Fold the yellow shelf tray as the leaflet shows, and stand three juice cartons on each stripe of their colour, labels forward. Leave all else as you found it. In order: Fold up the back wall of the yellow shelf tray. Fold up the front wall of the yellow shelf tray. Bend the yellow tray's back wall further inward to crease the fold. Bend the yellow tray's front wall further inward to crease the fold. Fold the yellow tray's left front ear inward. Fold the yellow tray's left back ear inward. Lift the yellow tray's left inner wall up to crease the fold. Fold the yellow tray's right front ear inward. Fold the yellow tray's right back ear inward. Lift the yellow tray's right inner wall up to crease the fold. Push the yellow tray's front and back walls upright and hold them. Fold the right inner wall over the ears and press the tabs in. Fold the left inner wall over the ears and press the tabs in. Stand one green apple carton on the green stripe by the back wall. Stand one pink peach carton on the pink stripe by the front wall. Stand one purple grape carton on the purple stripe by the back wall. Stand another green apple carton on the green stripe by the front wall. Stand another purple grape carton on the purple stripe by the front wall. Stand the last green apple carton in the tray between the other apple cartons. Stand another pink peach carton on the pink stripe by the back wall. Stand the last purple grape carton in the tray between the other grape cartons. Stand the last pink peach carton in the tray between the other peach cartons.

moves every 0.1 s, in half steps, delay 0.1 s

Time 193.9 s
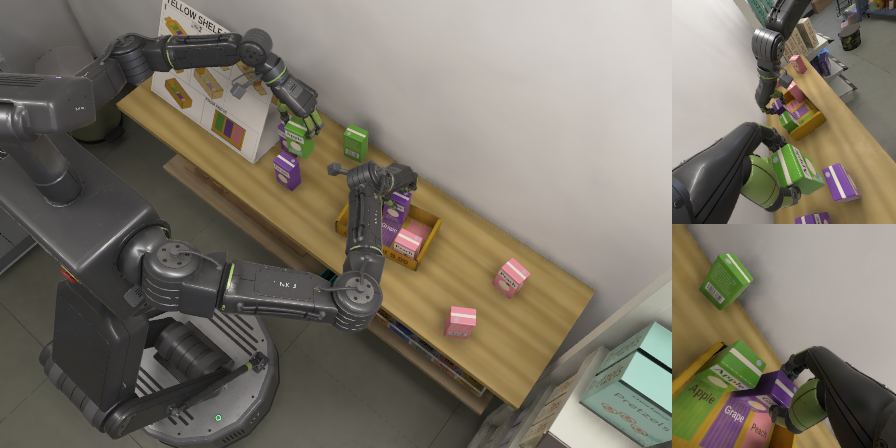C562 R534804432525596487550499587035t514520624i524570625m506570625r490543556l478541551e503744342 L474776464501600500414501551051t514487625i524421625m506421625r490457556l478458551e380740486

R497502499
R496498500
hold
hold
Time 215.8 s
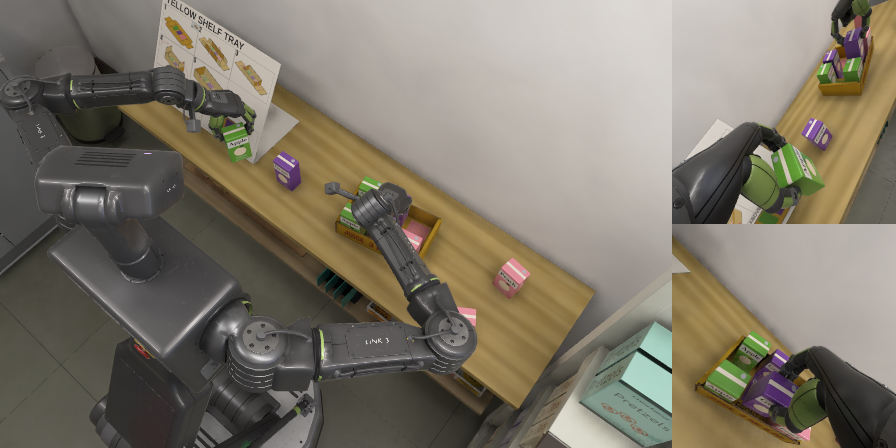C562 R524795414500600499549501587035t515521624i524570626m506570625r490543556l478542551e543742322 L436778463500600500407500463051t515486624i524421626m506421625r490457556l478458551e336732448

R498542492
R497528495
R496516497
hold
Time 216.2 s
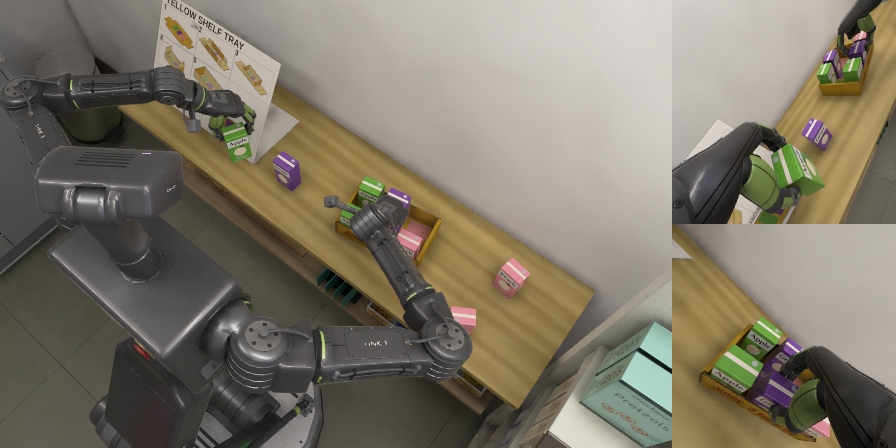C562 R523805412500600499549501587035t515521624i524570626m506570625r490543556l478542551e541747321 L436778463500600500407500463051t515486624i524421626m506421625r490457556l478458551e336732448

R501498497
hold
hold
R501502497t501509498i500495499m500496499 L516492492500504500500
Rt500503500i500498500m500499500 L535486485500512500500
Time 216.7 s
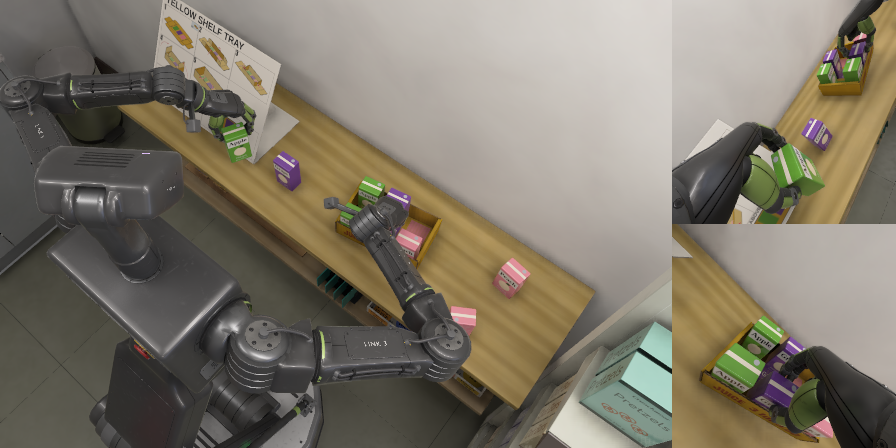C562 R523805412500600499549501587035t514521624i524570626m506570625r490543556l478542551e541748321 L435778463500600500407500463051t515486624i524421626m506421625r490457556l478458551e336732448

Rt500499500i500501500m500501500 L563480474500522500500
R501500497t500497500i500503500m500503500 L588476461500528500500
R501490497t500496500i500505500m500505500 L605474455500532500500
R502476495t500500499i500501500m500501500 L610476453500536500500
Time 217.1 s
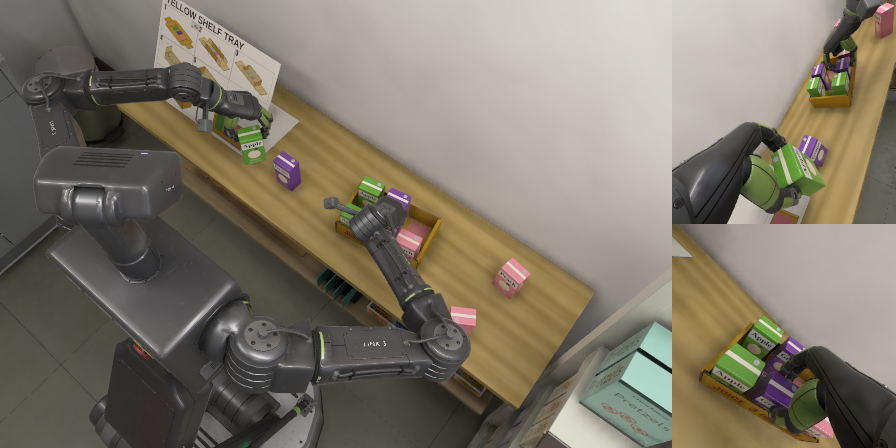C562 R523806412500600499549501587038t514518624i524572626m506572625r490543556l478542551e541748321 L448775458500600500403500477051t515486624i524421626m506421625r490457556l478458551e349735455

R512458492502502499500t500494500i500508500m500507500r500499502l500499501 L612478452502536499500e619504529
R527450487502504499500m500507500r501497503l501498505 L611482450502536499500
R559456476500508500500m500506500r500498506l500499503 L611488450502536499500
R589472463500512500500t501499500r500499504l501499505e509472449 L610496451500536500500
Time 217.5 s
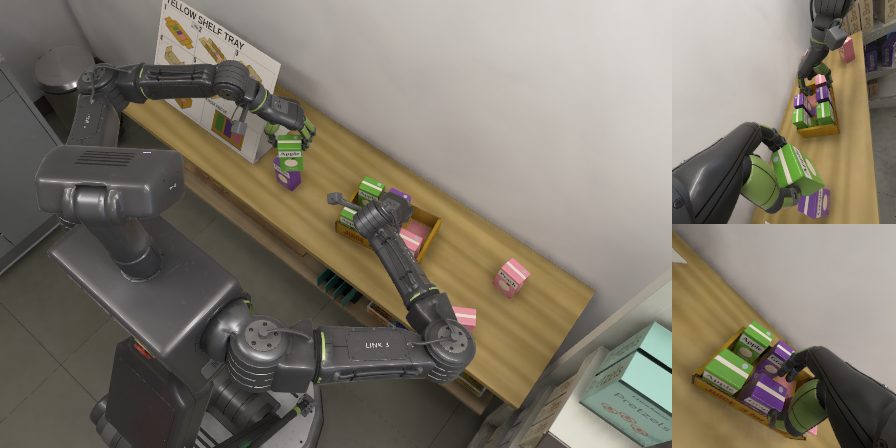C562 R526798411500600500550500586051t514514624i524579626m506579625r490541558l478541553e542744318 L473771448500600500400500504051t515486624i524421626m506421625r490457556l478458551e375737461

R604480458500512500500l501499504e506472448 L612500452499536498500
R608486456500512500500r500500502e502478450 L610506453501536497500
R609490458500514500500r500500502l500499502e500484458 L603516456501534497500
R606492457500514500500r500500502e499488465 L592522462502530499500
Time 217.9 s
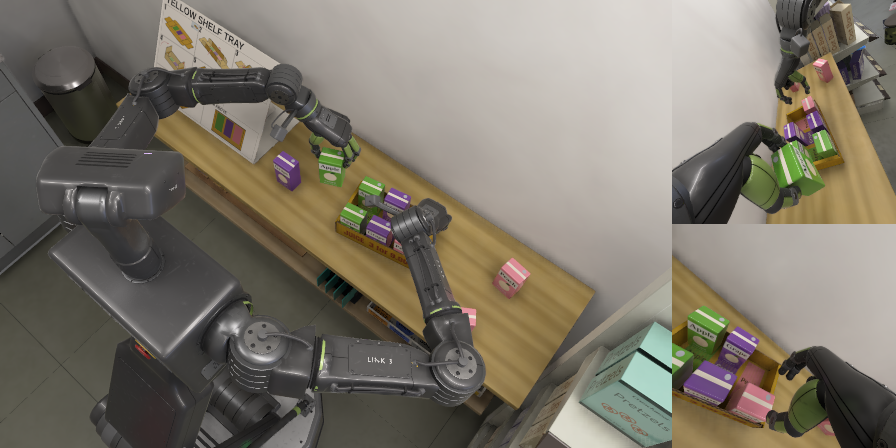C562 R548794403500600500558500582054t515512624i524581626m506581625r490540562l479539558e544738307 L498772437499600500405500532051t515486624i524421626m506421625r490457556l478458551e402738458

R606494457500514500500r500500502l500500501e498490474 L564522471500522500500
R607494459501512497500r500500502e498494483 L536516482499514498500
R605492460501512497500r500500502e499494489 L513506494501506497500
R602496459500514500500 L500500500501502497500
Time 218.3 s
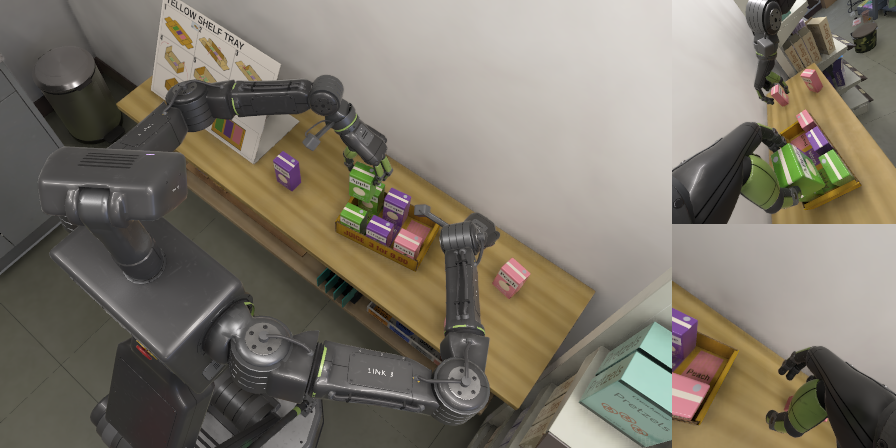C562 R573793394500600500566500575054t515512624i524581626m506581625r490540565l478539559e543736300 L514776431499600500412499548051t515486624i524421626m506421625r490457556l478458551e419740451

R597496462500514500500
R590496465499512498500
R566498475499508498500
R539498483
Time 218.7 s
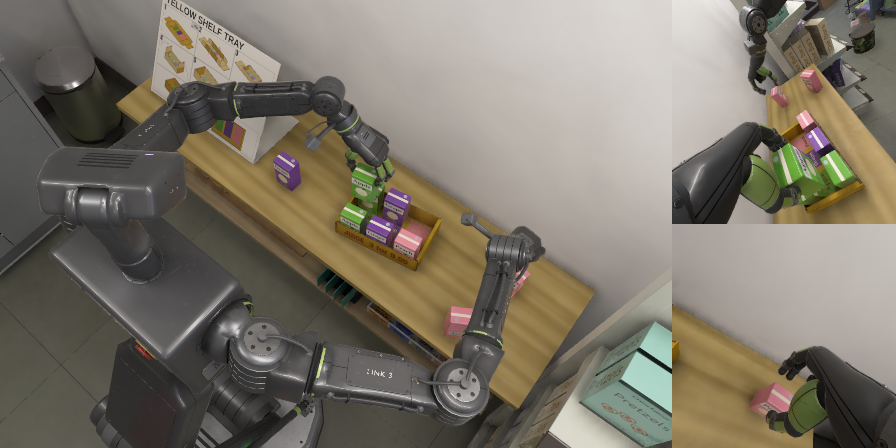C562 R595793385499600500573501568054t515512624i524581626m506581625r490540566l478539559e543736300 L514777431500600500413500549051t515486624i524421626m506421625r490457556l478458551e420740451

R514498493
R501496497502502499500
hold
hold
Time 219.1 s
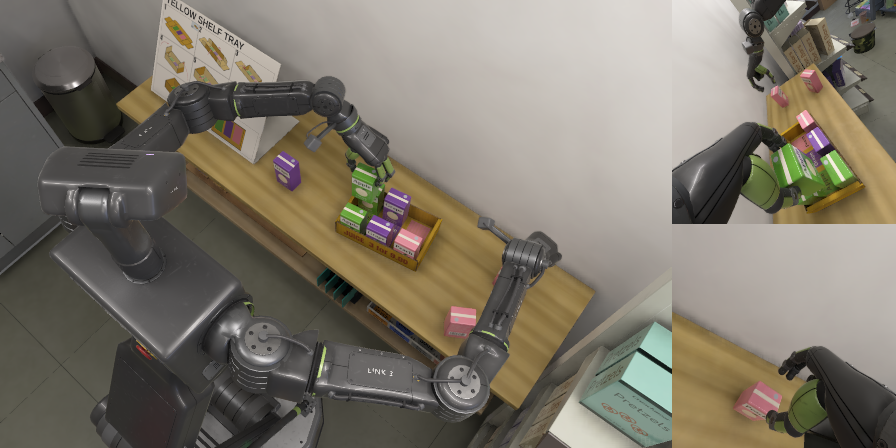C562 R600793383500600500574500567054t515512624i524581626m506581625r490540566l478539559e543736301 L514777431500600500413500549051t515486624i524421626m506421625r490457556l478458551e419740451

hold
hold
hold
R494496501 L496496500
L494496501
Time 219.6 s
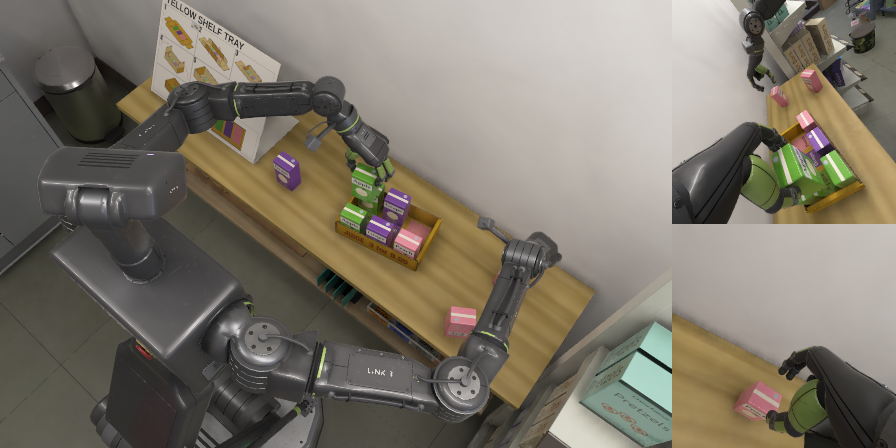C562 R600793383500600501575500567054t515512624i524581626m506581625r490540566l478539559e543736301 L514777431500600500413500549051t515486624i524421626m506421625r490457556l478458551e420740451

hold
R496496500 L496496500
hold
hold
R492518497 L498504492497502504500
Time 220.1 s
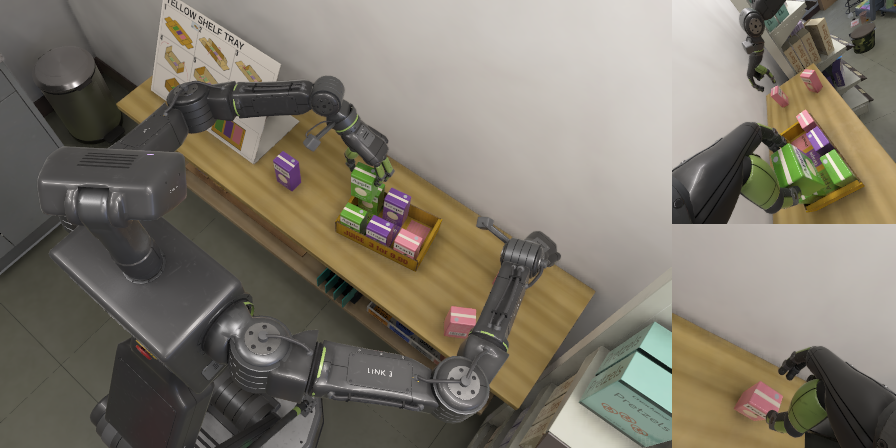C562 R600793383500600501575500567054t515512624i524581626m506581625r490540566l478539559e543736301 L514777431500600500413500549051t515486624i524421626m506421625r490457556l478458551e419740451

R489538496499502498500t500505500i500495500m500495500 L498512487495504504500
R491548495 L500520491
R492546497t500505500i500495500m500495500 L498524496500502500500
R496536500t500504500i500494500m500495500 L497534499
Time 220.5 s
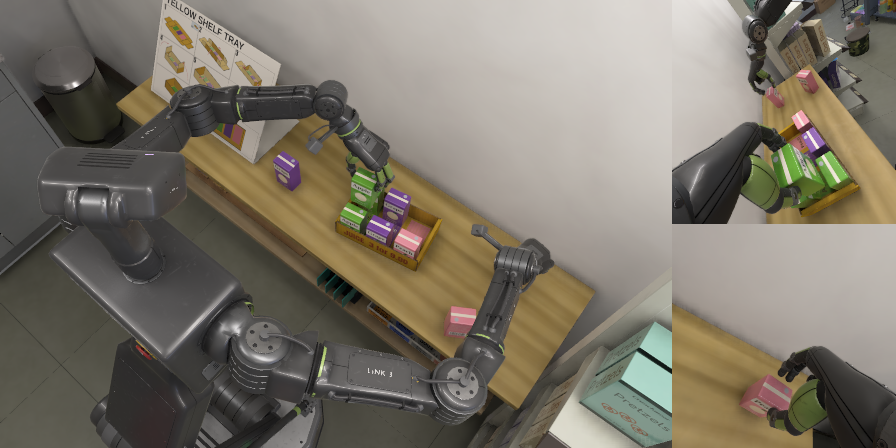C562 R599801382500600500575500566045t515516624i524577626m506577625r490540566l478539559e543738301 L514781429498600498414499551051t515486624i524421626m506421625r490457556l478458551e421742450

R496522500t500504500i500494500m500495500e502504513 L496544500
R497510499i500494500m500495500 L496550500
R497500499t499500500i500500499m500495500 L496550500
Rt500503499i499498499m500499499 L493554499
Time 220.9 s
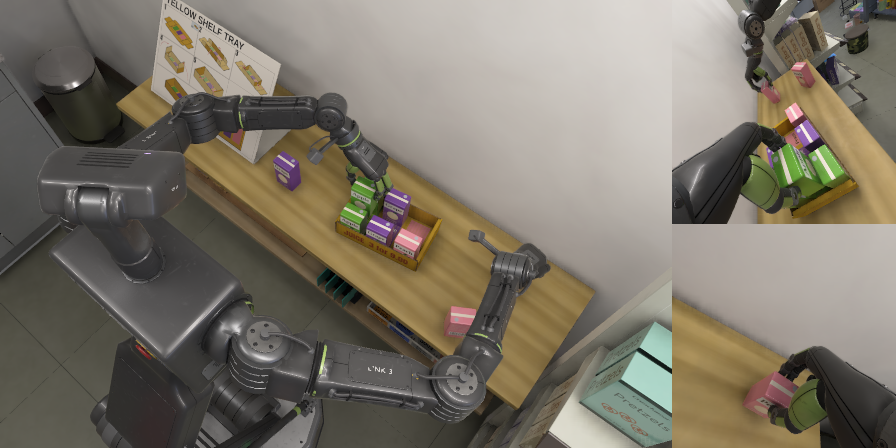C562 R599806383500600500575500566038t515519624i524571626m506572626r490540566l478539559e543740302 L514791429498600498414499551051t515486624i524421626m506421625r490457556l478458551e420747449

Rt501508499i499496499m500498499r500500498l501500498 L492554502
Rt501512498i499493499m500496498r500500497 L492546502t501488499e497518495
Rl501500497 L494536501
Rt501511498m500495499r500500497 L494524501
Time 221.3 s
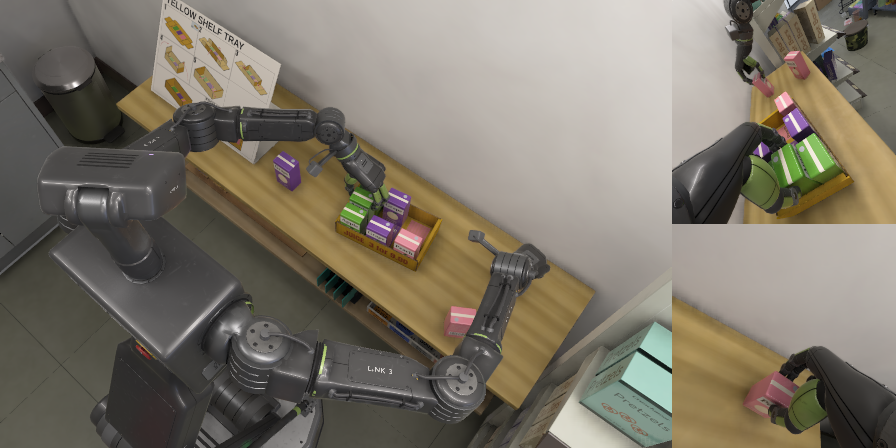C562 R599806383500600500575500566036t515520624i523571625m506571625r490540564l479539558e543740302 L513802430498600498414499551051t515486624i524421626m506421625r490457556l478458551e419752447

Rr500500497l501500497 L496514500
Rr500500497 L498504501
Rr500500497l500500498
Rr500501497l500500498
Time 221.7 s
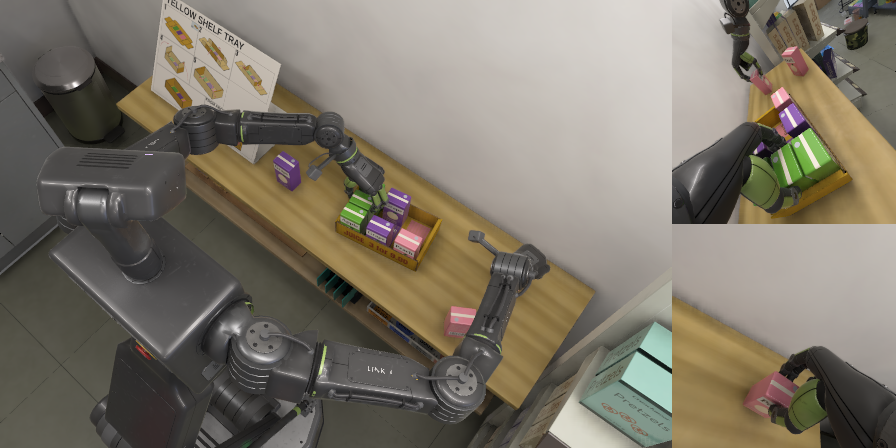C562 R599806382500600500575500566035t515520624i523570625m506571625r490540560l479539555e543740302 L513805430498600498414499551051t515487624i524421626m506421625r490457556l478458551e419754447

hold
R498494501r500501498l500501498 L497500499t500491500i500503500m500505499
R498484501 Lt500497500i500501500m500502500
R495472503 L497502499t500501500i500499500m500499500
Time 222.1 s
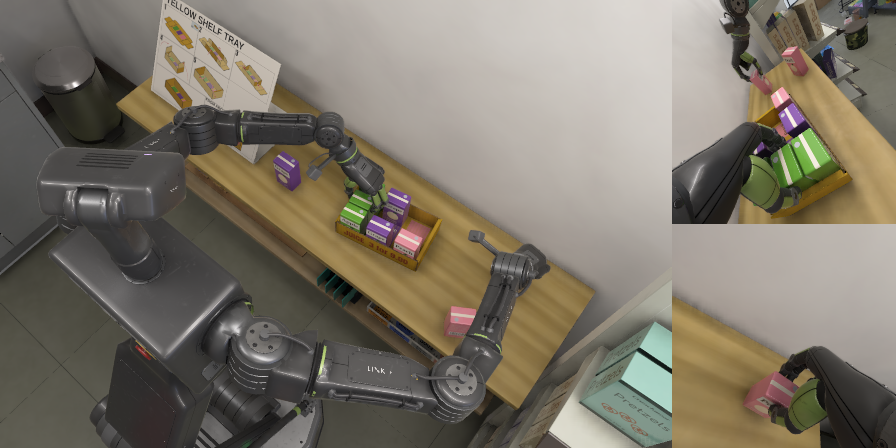C562 R599806382500600500575500566035t515521624i523570625m506571625r490541558l479540552e543740302 L513805430498600498414499551051t515487624i524421626m507422625r490457556l478458551e419754446

R476452514500496500500r499501499l500501499 Lt500502500i500496500m500496500
R455440531500490500500 L496498500t500503500i500495500m500495500
R432436549500486500500 L496486500
R414440562500484500500r500502499l500501499 L496468500t500505500i500494500m500494500r500501501l500501501
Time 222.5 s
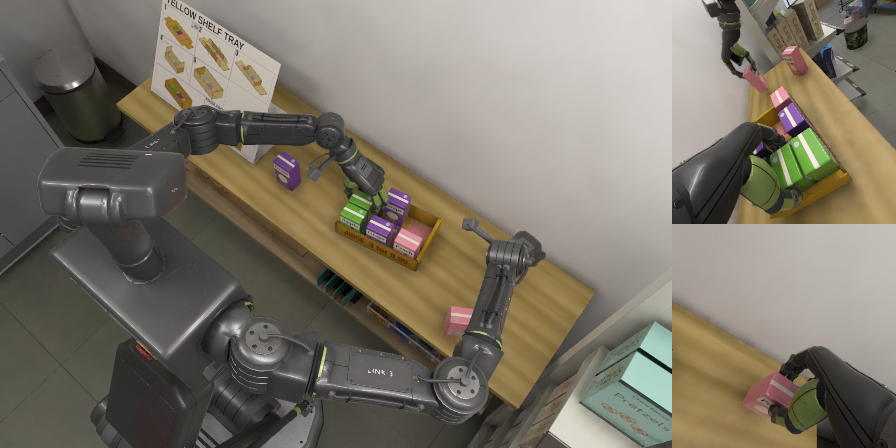C562 R593796387500600500572500570035t515521624i523571625m506571625r490541557l478541551e543737301 L513806430498600498414499551058t515491624i524417626m507417625r490457556l478458551e419754446

R404444572500484500500e506488535 L492444502500502500500t500505500i500494500m500494500r500501502l501502503
R402448572500484500500e506488544 L482426509499504498500r500501505l500502505
R402452572500482500500e505486547 L453426527501506497500r500501504l500501503
R401454571500482500500 L421440548502506499500r500501507l500500502
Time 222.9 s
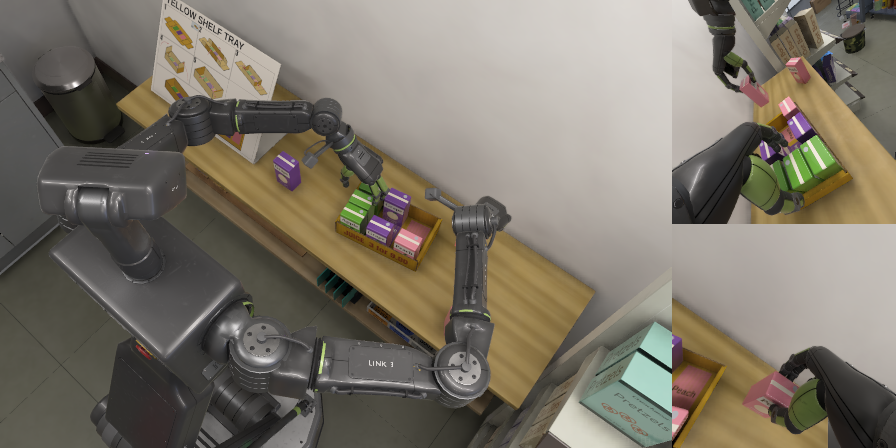C562 R572785403500600500563500578035t515521624i524571625m506571625r490543556l478542550e544735306 L510793432499600498415500553069t515495624i524411626m507411625r490459559l478461555e417749449

R402456568500484500500 L400464560500508500500l501500502
R409458564501486502500 L391486564500510500500r500501504e408496530
R432470549501490502500 L389506565500510500500l500500502e406500521
R457480530500492500500 L391514564500508500500r500500501l500500502e409504513
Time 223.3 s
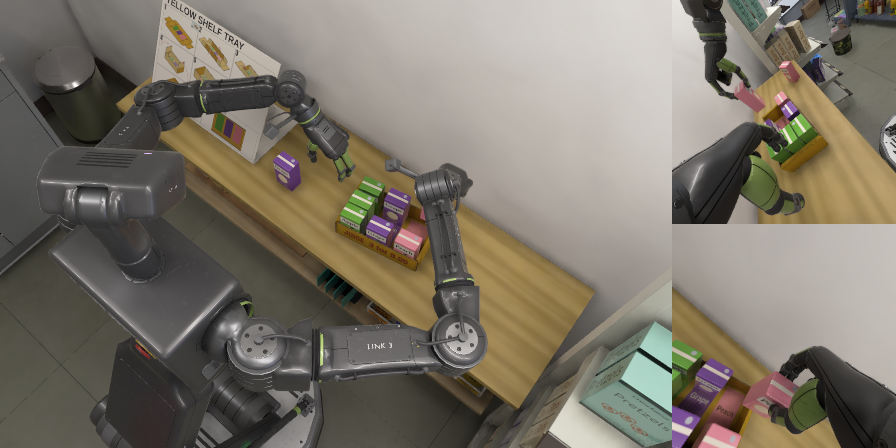C562 R552777417500600500553500585035t515521624i524571625m506571625r490543556l478542550e545733318 L489787445500600500419500558070t515496624i524411626m507411625r490460565l479461557e399747457

R479490512 L397520562500508500500e416506505
L405520555500508500500l500500502
L426514540501506502500
L454508525501504502500
